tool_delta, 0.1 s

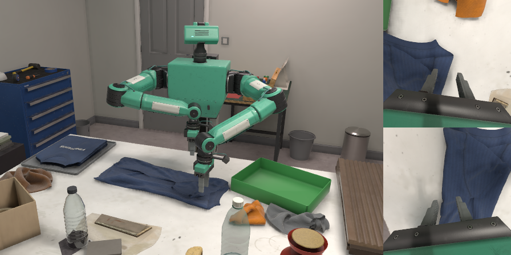R 19 734 1620, -1 100 -1, -14 -1 -99, 40. L 65 782 1353, 0 100 0, -41 0 -91, 43. Base. Camera 1687, 1 35 94, 100 -2 0

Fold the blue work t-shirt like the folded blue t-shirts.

R545509511499500508500 L504501509502501500500 B500500500
